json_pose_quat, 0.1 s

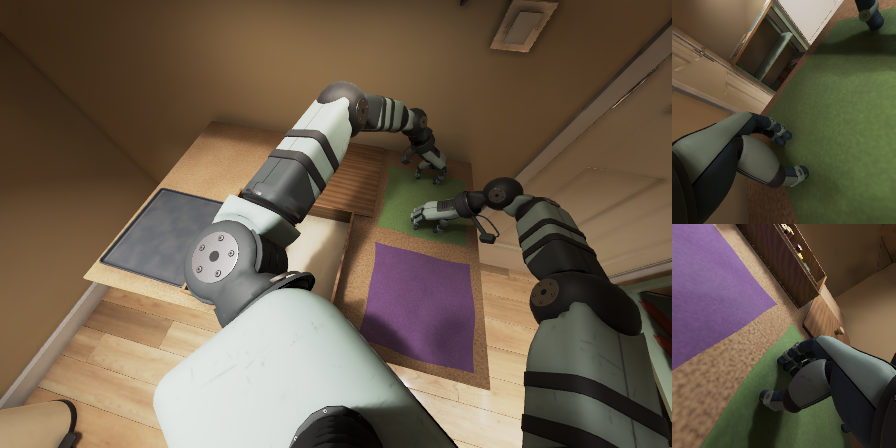R 494 113 12, 1 1 -100, -54 84 0, 40, tips 13 12 104, 18 65 105, 3 65 105, -10 66 102. L 647 223 12, 1 0 -100, -54 84 0, 40, tips 13 -13 105, 20 -66 106, 5 -65 105, -8 -34 55. Base. Head 48 60. Camera 98 51 567, 33 38 -86, 75 -67 0
{"right": {"position": [0.494, 0.113, 0.012], "rotation": [0.007, -0.282, 0.959, 0.004], "gripper": 0.040, "thumb": [0.013, 0.012, 0.104], "index": [0.018, 0.065, 0.105], "middle": [0.003, 0.065, 0.105], "ring": [-0.010, 0.066, 0.102]}, "left": {"position": [0.647, 0.223, 0.012], "rotation": [0.004, -0.284, 0.959, -0.001], "gripper": 0.040, "thumb": [0.013, -0.013, 0.105], "index": [0.020, -0.066, 0.106], "middle": [0.005, -0.065, 0.105], "ring": [-0.008, -0.034, 0.055]}, "base": [0.000, 0.000, 0.000], "head": [0.842, 1.042]}

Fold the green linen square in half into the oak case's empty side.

{"right": {"position": [0.494, 0.113, 0.010], "rotation": [0.006, -0.282, 0.959, 0.003], "gripper": 0.033, "thumb": [0.013, 0.017, 0.104], "index": [0.018, 0.061, 0.105], "middle": [0.003, 0.061, 0.105], "ring": [-0.010, 0.061, 0.102]}, "left": {"position": [0.646, 0.223, 0.009], "rotation": [0.001, -0.284, 0.959, 0.001], "gripper": 0.033, "thumb": [0.013, -0.017, 0.105], "index": [0.020, -0.061, 0.106], "middle": [0.005, -0.062, 0.106], "ring": [-0.008, -0.034, 0.054]}}
